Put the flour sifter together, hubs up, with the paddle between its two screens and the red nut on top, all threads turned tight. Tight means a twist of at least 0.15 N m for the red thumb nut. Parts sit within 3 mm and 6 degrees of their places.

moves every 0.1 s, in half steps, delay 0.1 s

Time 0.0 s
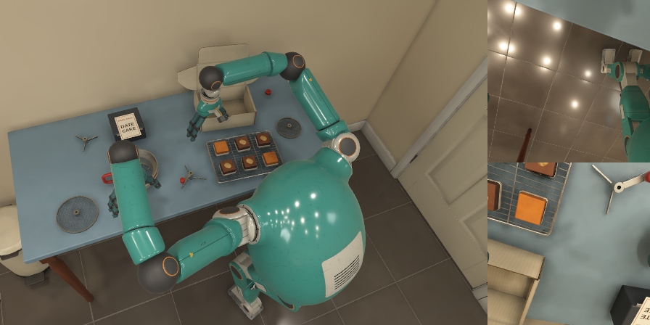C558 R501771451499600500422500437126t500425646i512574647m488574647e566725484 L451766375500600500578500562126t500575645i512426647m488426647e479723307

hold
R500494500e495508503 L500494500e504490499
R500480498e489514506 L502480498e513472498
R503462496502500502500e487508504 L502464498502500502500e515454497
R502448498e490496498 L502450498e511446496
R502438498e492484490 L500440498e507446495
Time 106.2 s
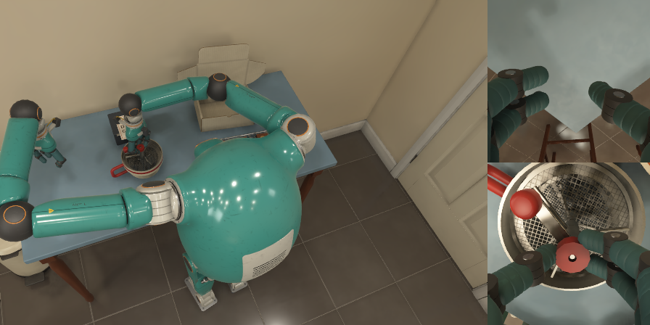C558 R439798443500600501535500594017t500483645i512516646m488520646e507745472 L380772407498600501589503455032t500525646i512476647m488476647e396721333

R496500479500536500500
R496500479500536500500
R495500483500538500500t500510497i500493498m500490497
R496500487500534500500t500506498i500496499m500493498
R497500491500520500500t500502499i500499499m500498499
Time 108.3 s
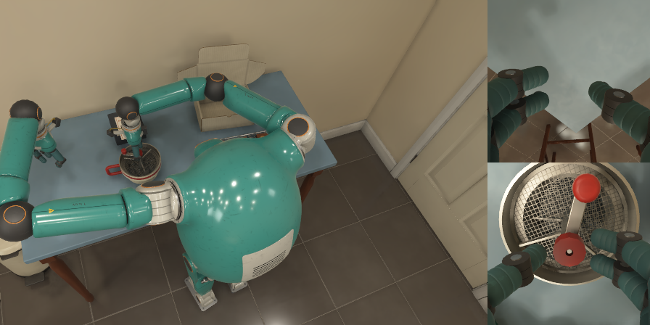C558 R438796437500600501468499595035t500473645i512525646m488525647e505742470 L380772407498600501589503455032t500525646i512476647m488476647e396720333

R502500502500390502500
R500500502500390502500
R500500502500388500500
R500500502500390500500
R500500502500390500500e500492502
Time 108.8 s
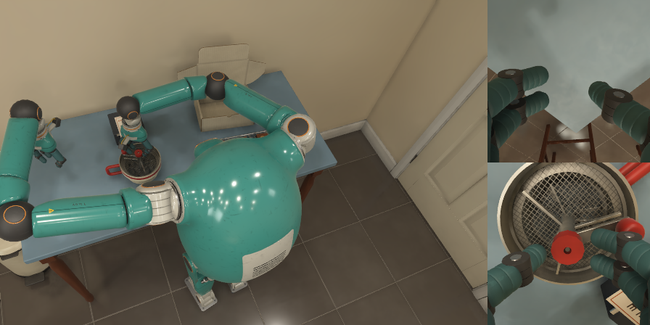C558 R439796438500600500402500520035t500473645i512525646m488525647e506741470 L380772407498600501589503455032t500525646i512476647m488476647e396721333

R500500502500390500500
R500500502500388500500
R500500502500388500500
R498500502498388500500
R498500500498390500500e500492498
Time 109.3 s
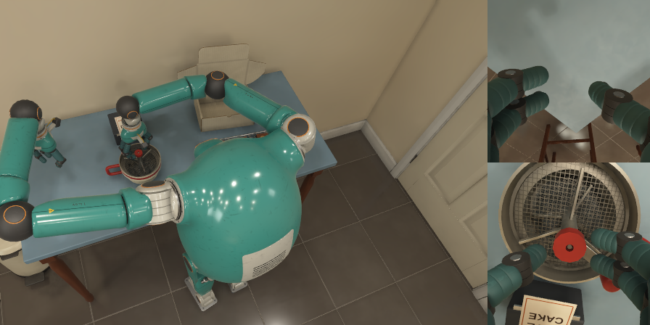C558 R438796438500600500425500433035t500473645i512525646m488525647e506741471 L380772407498600501589503455032t500525646i512476647m488476647e396720333

R498500500500390502500
R498500502500388502500
R500502500500388500500
R498500500500390500500
R498500498500390500500
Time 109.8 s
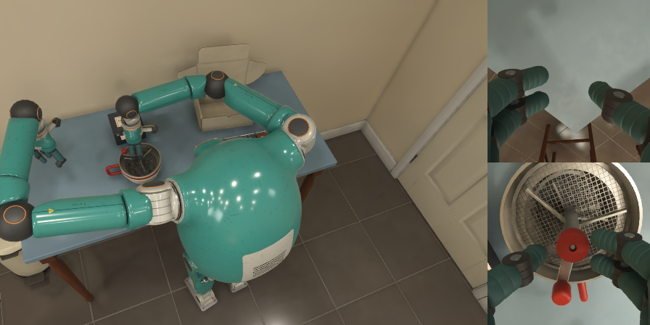C558 R438796438500600500530500405035t500473645i512525646m488525647e505740470 L380772407498600501589503455032t500525646i512476647m488476647e396721333

R498500498500390500500e498492498
R498500498500388502500
R500500500500388502500
R500500500500396500500
R500500500500436500500
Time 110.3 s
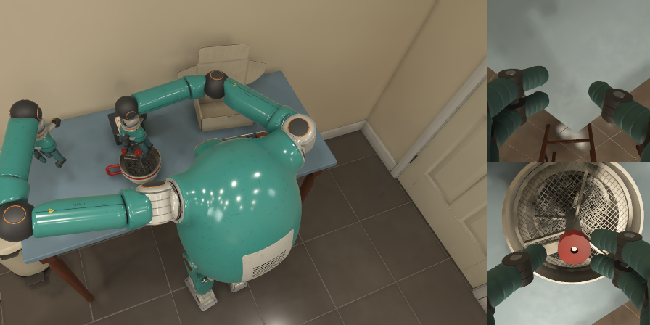C558 R438796438500600500594500467035t500473645i512525646m488525647e505739470 L380772407498600501589503455032t500525646i512476647m488476647e396721333

hold
R500500500500496500500
hold
hold
R502504498t500504500i500496500m500496500
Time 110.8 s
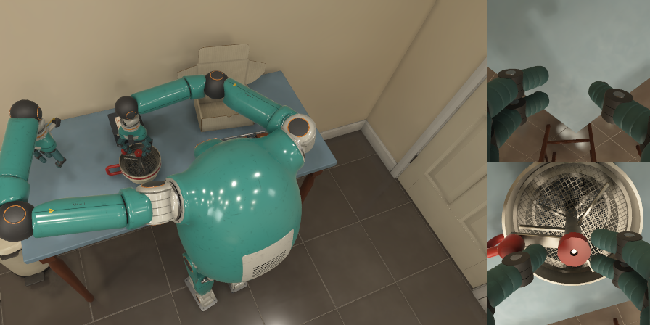C558 R438796438500600500600500506035t500473645i512525646m488525647e505740470 L380772407498600501589503455032t500525646i512476647m488476647e396720333

R504508499t500505500m500495500
Ri500496500m500495500
R500504502t500505500i500496500m500495500
Rt500505500i500496500m500495500
Rt500505500i500496500m500499500
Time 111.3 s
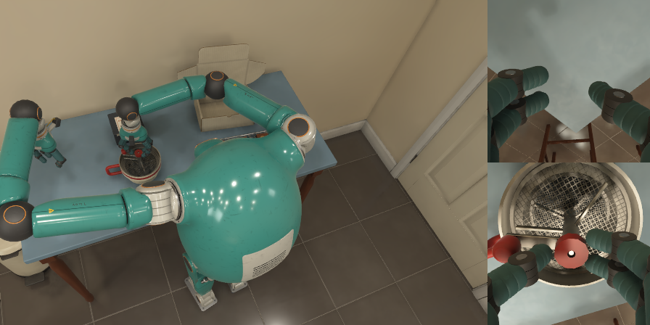C558 R438797438500600500600500506025t500478645i512521646m488520647e505740470 L380772407498600501589503455032t500525646i512476647m488476647e396721333

R500500500t500505500i500496500m500501500
Rt500499500i500496500
Rt500503499i500499500m500496499
Rt500510496i500494498m500490497
R500502500500504500500t500514495i500492497m500488497
R500506500500516500500t500515494i500490496m500488496
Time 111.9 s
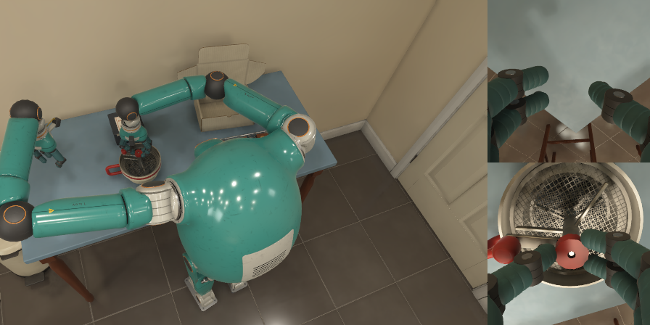C558 R438797438500600500600500505018t500483645i512517646m488519647e505740470 L380772407498600501589503455032t500525646i512476647m488476647e396721333

R500510500500534500500t500515494i500489496m500488496
R500510502500566500500t500516493i500489496m500487495e500500500
R502510502500594500500t500518492i500487495m500485495e502500500
R502512502500606500500t500520491i500486495m500484494e502506502
R502512500500610498500t500520490i500485494m500483494e500510502
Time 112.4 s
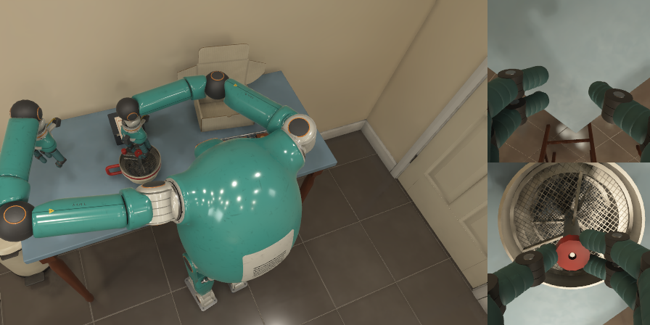C558 R438798438500600500592500460016t500484645i512516646m488518646e505740470 L381772407498600501589503455032t500525646i512476647m488476647e396721333

R502512500500610498500e500510502
R500514500500610498500e502510500
R500514500500610500500e502510500
R500512500500610500500e502510502
R500512500500610498500e502510502
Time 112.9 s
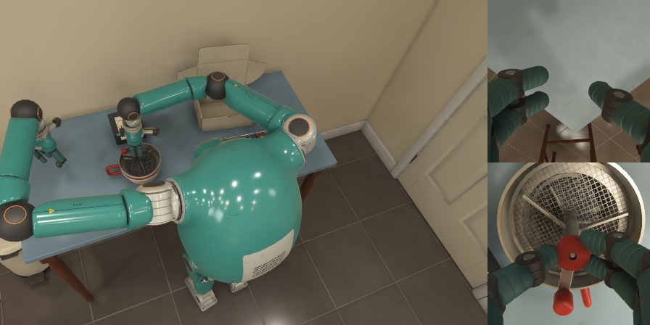C558 R439798438500600500505500400016t500484644i512516645m488518646e506741471 L381772407498600501589503455032t500525646i512476647m488476647e396721333

R500512500500610498500e500510500
R500512500502612498500e500508498
R500512500502612498500e500508498
R500512500500610498500e500510500
R500512500500610498500e500512500
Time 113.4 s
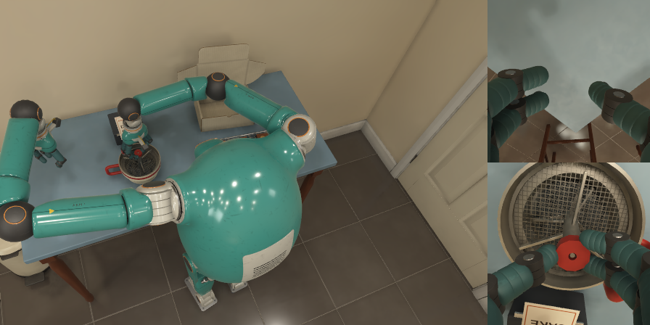C558 R439798438500600500418500443016t500484644i512516645m488518646e506742471 L381772407498600501589503455032t500525646i512476647m488476647e396721333

R500512500500610498500e500510498
R500512500500610498500
R500512500500612498500
R500512500500608498500
R500512500500590498500
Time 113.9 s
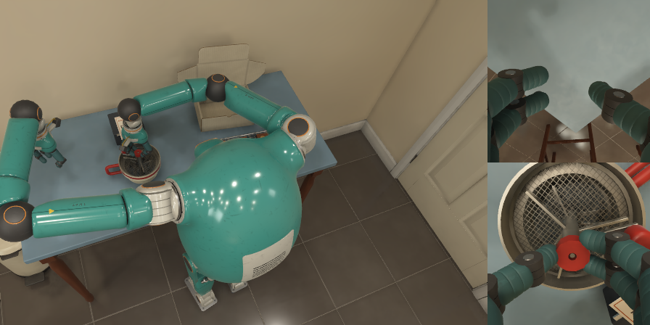C558 R439798437499600499408500540016t500484644i512516645m488518646e506744471 L381772407498600501589503455032t500525646i512476647m488476647e396721333

R500512500500572498500
R502512502500562498500e500504500
R502512502500560498500
R502512502500560498500
R502512502500560498500
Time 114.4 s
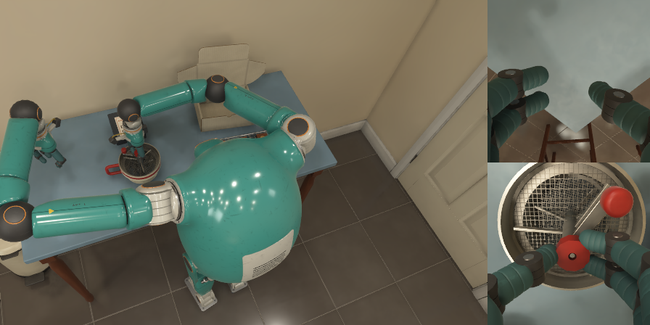C558 R438798437499600500451499587016t500484644i512516645m488518646e506745470 L380772407498600501589503455032t500525646i512476647m488476647e396721333

R502512502500560498500
R502512502500560498500
R502512502498562498500
R502512502498562498500e502506500
R502512502500562498500
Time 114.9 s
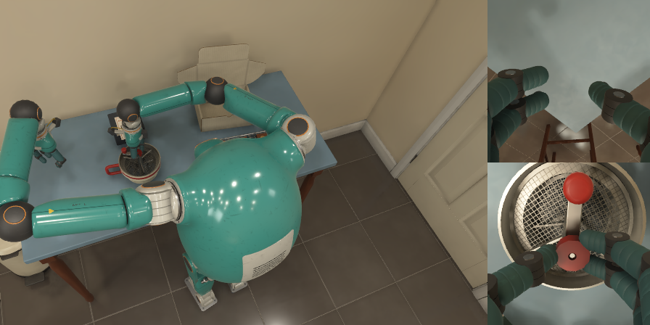C558 R438798437499600500504500600016t500484644i512516645m488518646e506746469 L380772407498600501589503455032t500525646i512476647m488476647e396721333

R502512500500560498500
R504512501500560498500
R504512501500558498500
R502512500500546500500
R502510500498530500500
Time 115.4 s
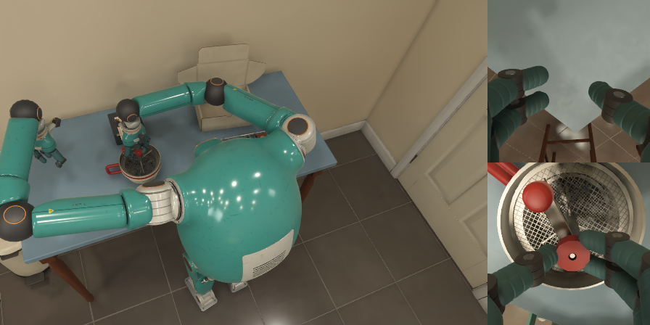C558 R438798437500600501554500584016t500484644i512516645m488518646e505747469 L380772407498600501589503455032t500525646i512476647m488476647e396721333

R502510500498522500500
R500500500500500500500
hold
hold
R500502500
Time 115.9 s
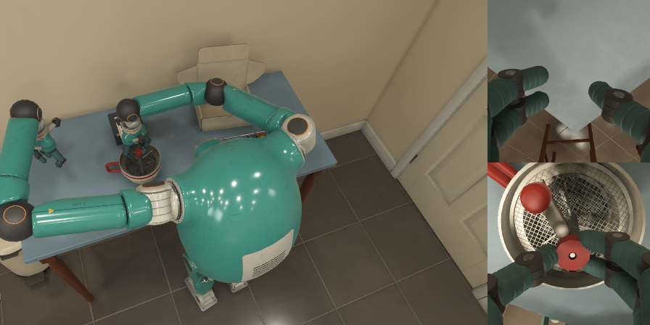C558 R438798437499600501559500580016t500484644i512516645m488518646e505747469 L380772407498600501589503455032t500525646i512476647m488476647e396721333

hold
Rt500519492i500486495m500484494
Rt500509497i500493498m500492498
Rt500499500i500500501m500500501
Rt500499500i500502500m500502500
Rt500498500i500503500m500503500
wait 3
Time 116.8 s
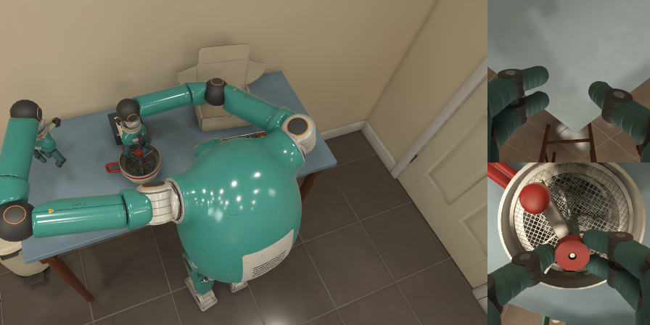C558 R438798437499600501560500580022t500481645i512519646m488521646e505748469 L380772407498600501589503455032t500525646i512476647m488476647e396721333

hold
R500488500
R500466500
R498444502
R497430506t500499500m500499500
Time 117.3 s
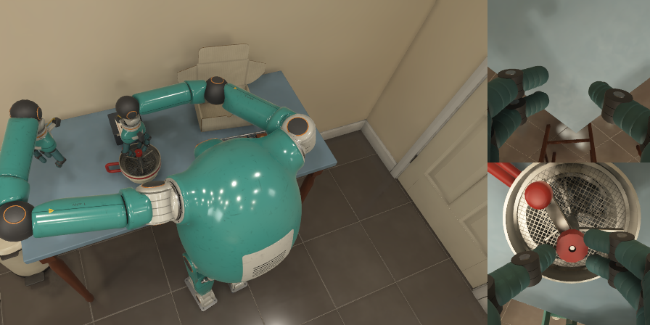C558 R438794437499600501560500580023t500481645i512520646m488521647e505746469 L380772407498600501589503455032t500525646i512476647m488476647e396720333

R489424514t500489500i500509500m500508500
R479424527t500486501i500513501m500511500
R474438532t500488501
R474460532t500493500m500506500
R482482523t500497500i500503500m500503500
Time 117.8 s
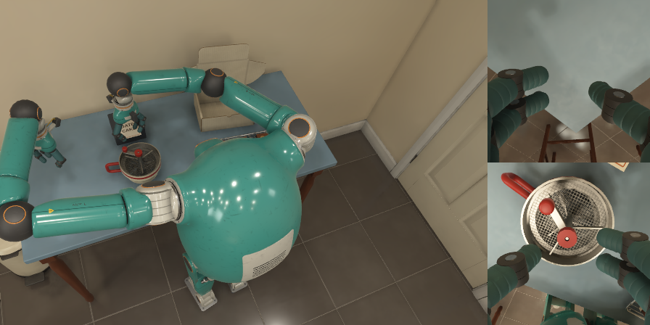C558 R433775443499600500560500580046t500468646i512531647m488531647e503734467 L380772407498600501589503455032t500525646i512476647m488476647e396720333

R490494510
hold
hold
hold
hold
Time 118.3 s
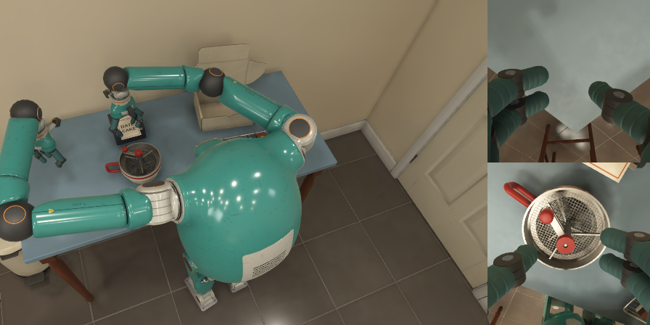C558 R432773445499600500560500580049t500466645i512533647m488533647e502732465 L380772407498600501589503455032t500525646i512476647m488476647e396721333

hold
hold
hold
hold
hold
